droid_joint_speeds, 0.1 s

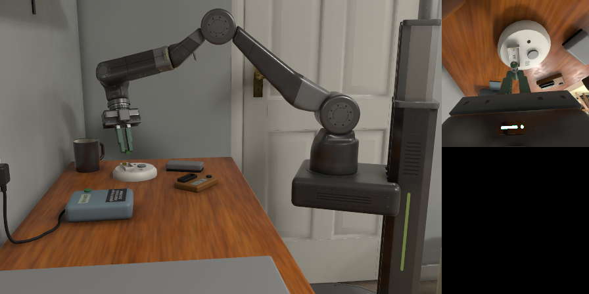R joints -15 61 42 22 89 -122, 672 192 91, -30 30 -90, -71 -70 0, 13. Torso joints 373. Camera -11 1386 396, 29 -93 -22, -95 -30 0

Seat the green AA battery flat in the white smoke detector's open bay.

[0.04, 0.13, -0.09, 0.12, 0.08, -0.05, 1.00, 0.000]
